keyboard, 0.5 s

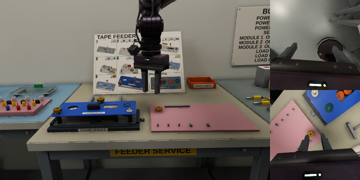R 48 217 661, 0 100 0, -82 0 57, 36. L -428 149 269, 0 100 0, 65 0 76, 110. Base. Camera 307, -1 31 95, 100 4 0

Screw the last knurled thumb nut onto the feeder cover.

R> d23 f41 w1 q30
